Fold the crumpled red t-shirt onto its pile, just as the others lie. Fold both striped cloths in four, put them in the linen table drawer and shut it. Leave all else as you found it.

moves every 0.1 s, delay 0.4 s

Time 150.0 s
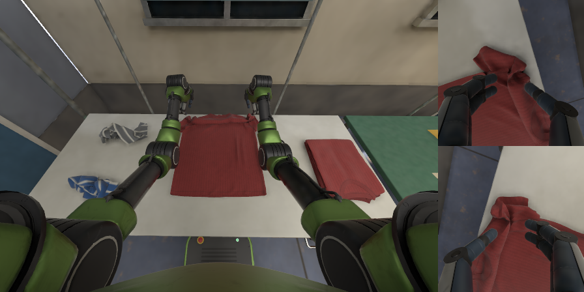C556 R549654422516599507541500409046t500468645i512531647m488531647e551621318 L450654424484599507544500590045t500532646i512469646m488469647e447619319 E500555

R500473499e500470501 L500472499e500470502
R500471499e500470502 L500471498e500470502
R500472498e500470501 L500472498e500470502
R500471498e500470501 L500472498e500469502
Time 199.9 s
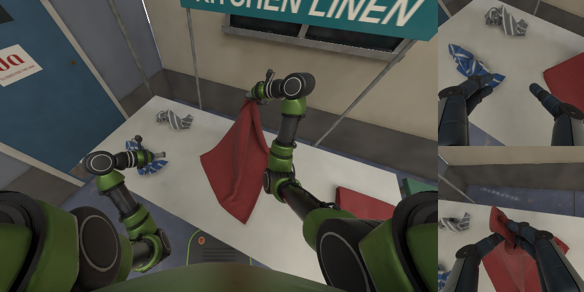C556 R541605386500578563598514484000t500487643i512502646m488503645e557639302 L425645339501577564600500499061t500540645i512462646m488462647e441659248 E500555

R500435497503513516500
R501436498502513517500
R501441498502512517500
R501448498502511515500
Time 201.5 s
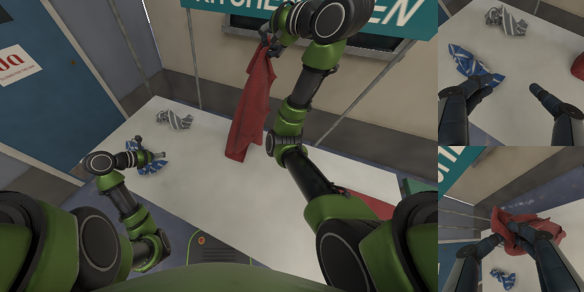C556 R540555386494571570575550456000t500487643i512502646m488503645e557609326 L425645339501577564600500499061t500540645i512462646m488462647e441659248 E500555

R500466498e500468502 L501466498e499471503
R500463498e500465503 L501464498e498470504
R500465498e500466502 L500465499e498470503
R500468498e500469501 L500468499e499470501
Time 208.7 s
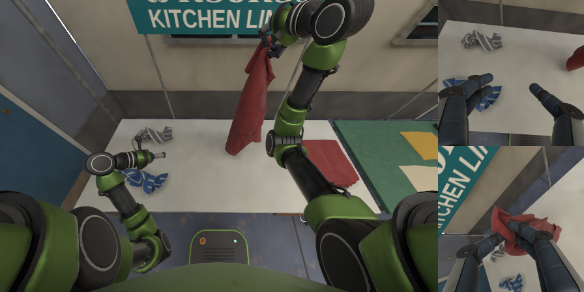C556 R540555386494571570575550456000t500488643i512502646m488504645e557610326 L425645339501576564600500499061t500540645i512462646m488462647e441659247 E500555

hold
hold
hold
hold
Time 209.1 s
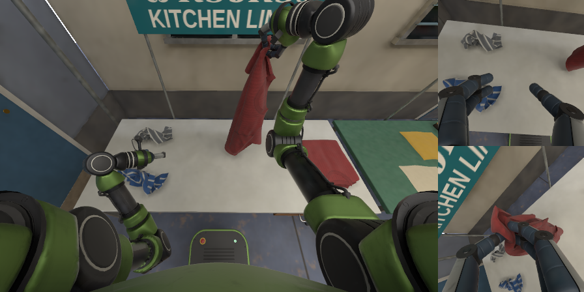C556 R540555386494571570575550456000t500488643i512502646m488504645e557610326 L425645339501576564600500499061t500540645i512462646m488462647e441659247 E500555

hold
hold
hold
hold
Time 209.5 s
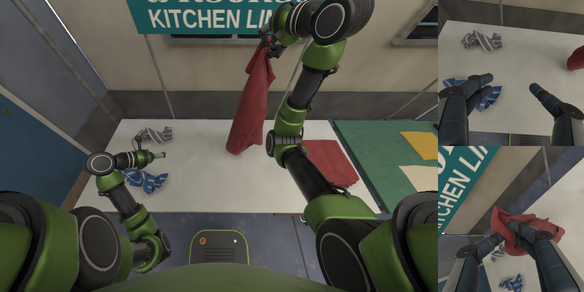C556 R540555386494571570575550456000t500488643i512502646m488504645e557610326 L425645339501576564600500499061t500540645i512462646m488462647e441659247 E500555

hold
hold
hold
hold
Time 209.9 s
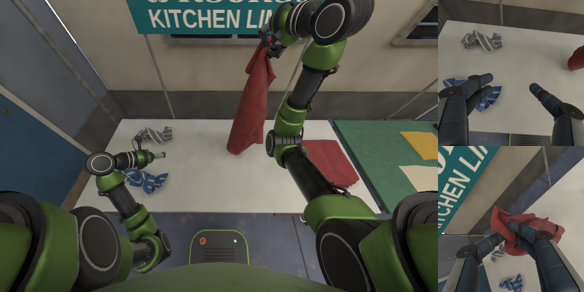C556 R540555386494571570575550456000t500488643i512502646m488504645e557610326 L425645339501576564600500499061t500540645i512462646m488462647e441659247 E500555

hold
hold
B499501500
B494503500
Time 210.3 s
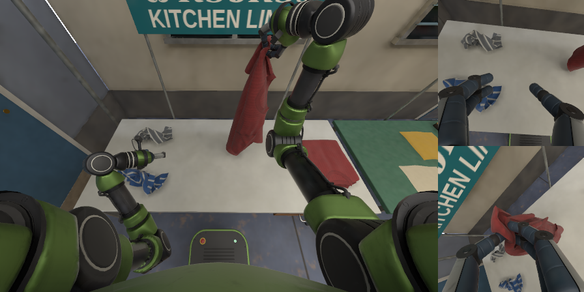C556 R540555386494571570575550456000t500488643i512502646m488504645e557610326 L425645339501576564600500499061t500540645i512462646m488462647e441659247 E500555

B486507500
B477511500
B469516501
B462520501
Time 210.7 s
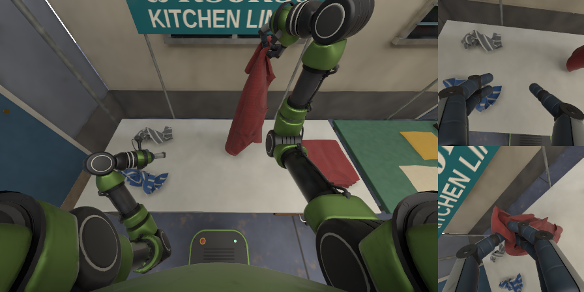C556 R540556386494571570575550456000t500488643i512502646m488504645e557610326 L425645338501577564600500499061t500540645i512462646m488462647e441659247 E500555

B455523501
B450526501
B445528501
B442530501
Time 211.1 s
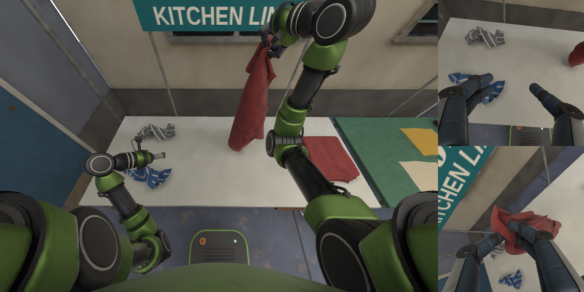C556 R540556385494571570575550456000t500488643i512502646m488504645e557609327 L425645337500577564600500499061t500540645i512462646m488462647e442659248 E500555

B439531501
B438532501
B437532501
B438532501
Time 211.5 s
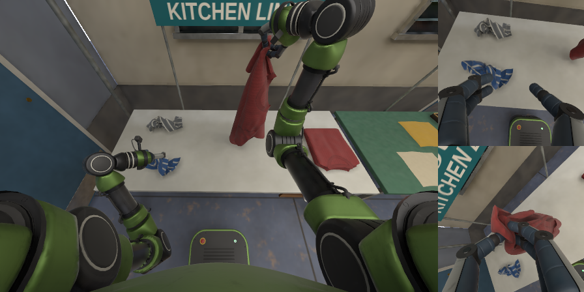C556 R540556385494571570575550456000t500488643i512502646m488504645e558609328 L425645338501577564600500499061t500540645i512462646m488462647e443659250 E500555

B440531501
B443529501
B448527501
B453524501
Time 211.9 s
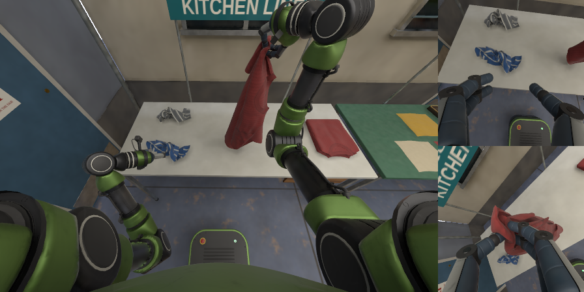C556 R541555386494571570575550456000t500488643i512502646m488504645e559610329 L425645338501576564600500499061t500540645i512462646m488462647e443659251 E500555

B459521501
B466517501
B474513501
B482509500
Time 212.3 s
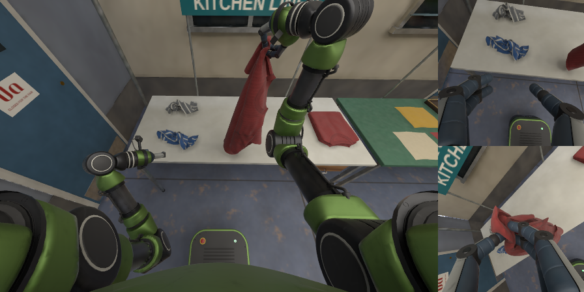C555 R541555386494571570575550456000t500488643i512502646m488504645e559610329 L425645339501576565600500499061t500540645i512462646m488462647e443659251 E500555

B491505500
hold
hold
hold
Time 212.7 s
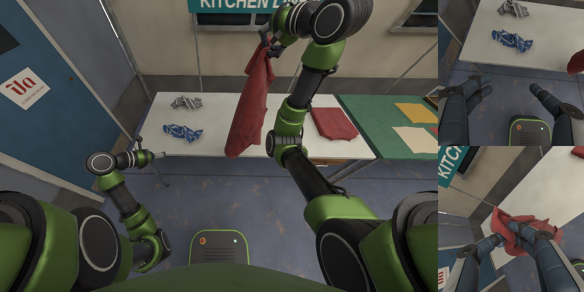C555 R541555386494571570575549456000t500488643i512502646m488504645e558610328 L425645339501576565600500499061t500540645i512462646m488462647e442660250 E500555

hold
hold
hold
hold
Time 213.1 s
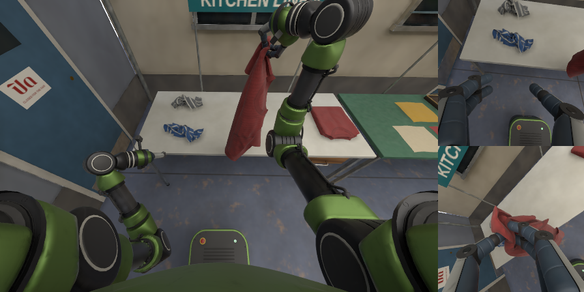C556 R541556386494571570575549456000t500488643i512502646m488504645e557610325 L425646339501577564600500499061t500540645i512462646m488462647e441659247 E500555

hold
hold
hold
hold
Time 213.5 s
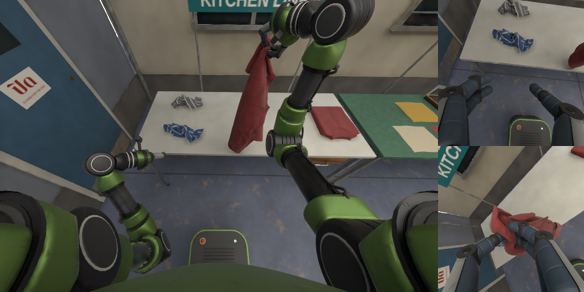C556 R541555386494571570575550456000t500488643i512502646m488504645e557610326 L425645338501576564600500499061t500540645i512462646m488462647e441659248 E500555

R500503497500501500500
R501510496499502501500
R502523496497503501500
R503534496495504501500
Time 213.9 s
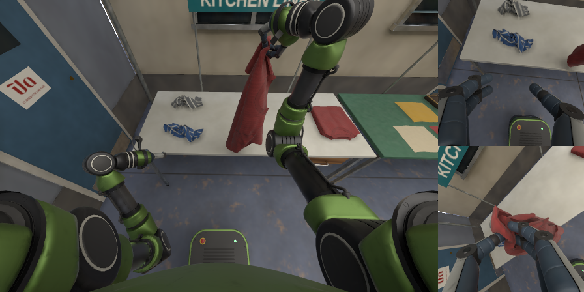C556 R540556386494571570575550456000t500488643i512502646m488504645e557610326 L425645338501577564600500499061t500540645i512462646m488462647e441659247 E500555

R503546496493505501500
R503555495492507502500
R503560495491507502500
R504562494491508502500
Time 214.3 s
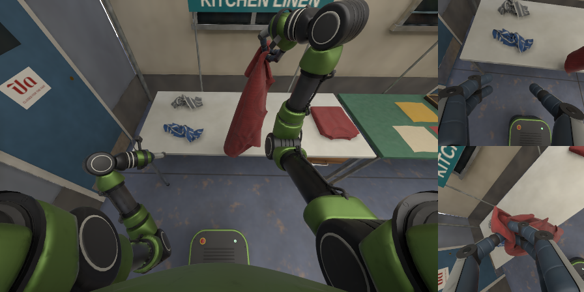C556 R541560385495572569574549454000t500488643i512502646m488504645e557612325 L425645339501576564600500499061t500540645i512462646m488462647e441659248 E500555

R504562494490508502500
R504562494490508502500
R504563494490508502500
R504563495491508502500
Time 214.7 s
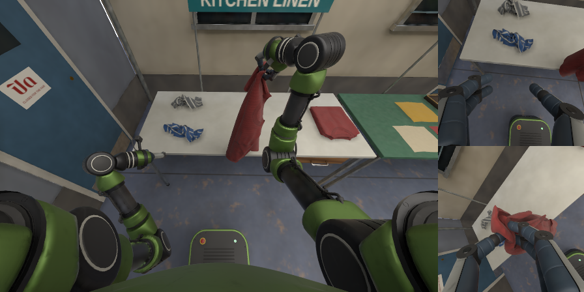C556 R542577384498578563570546445000t500488643i512502646m488504645e555623317 L425645339501577564600500499061t500540645i512462646m488462647e441659247 E500555

R504563495491508502500
R504563495491507502500
R504563495491507502500
R504563495491507501500
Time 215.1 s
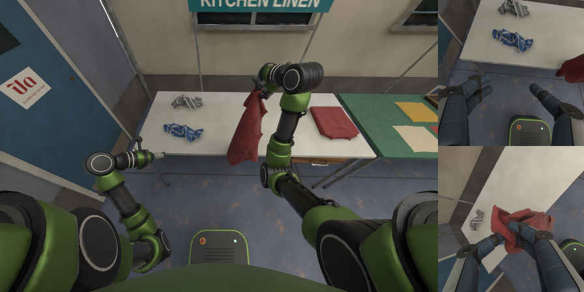C556 R543597383501584554563541435000t500488643i512502646m488504645e554635307 L425645339501577564600500499061t500540645i512462646m488462647e441659248 E500555

R503563496491507501500
R503563497492507501500
R503563498492506500500
R503563499492506500500
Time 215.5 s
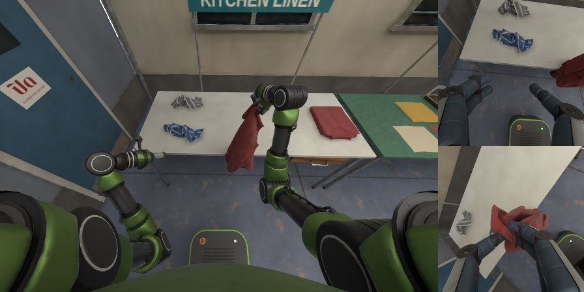C556 R544618382503589545557535426000t500488643i512502646m488504645e554644295 L425645339501576564600500499061t500540645i512462646m488462647e441659248 E500555

R503563499492506500500
R503564499492506500500
R502564499492506500500
R503563500492506500500
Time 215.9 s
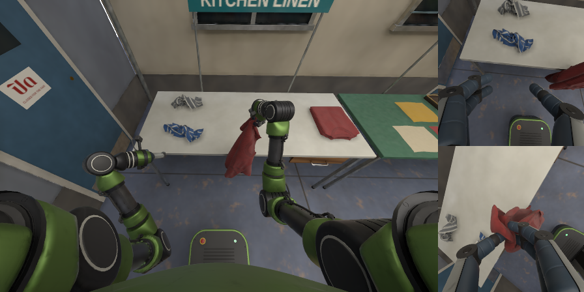C556 R545638381506593536551528419000t500488643i512502646m488504645e553650285 L425645339501576564600500499061t500540645i512462646m488462647e441659248 E500555

R502563499492506500500
R503562500492506500500
R502558499492505500500
R502551499493504500500
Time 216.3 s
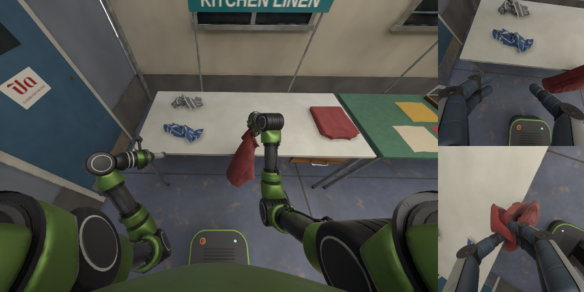C556 R546659381508596527546521414000t500488643i512502646m488504645e553653277 L425645339501576564600500499061t500540645i512462646m488462647e441659248 E500555

R502539499495504500500
R501528499
R501516499
hold
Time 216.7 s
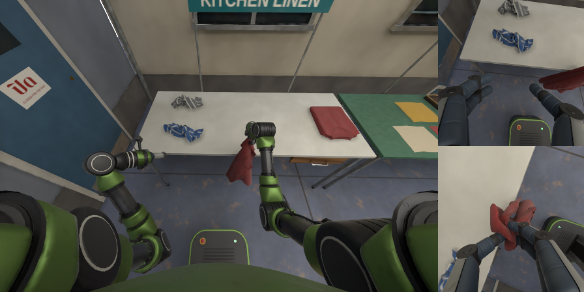C556 R547678381509598517541512409000t500488643i512502646m488504645e553654274 L425645339501576564600500499061t500540645i512462646m488462647e441659248 E500555

hold
hold
hold
hold
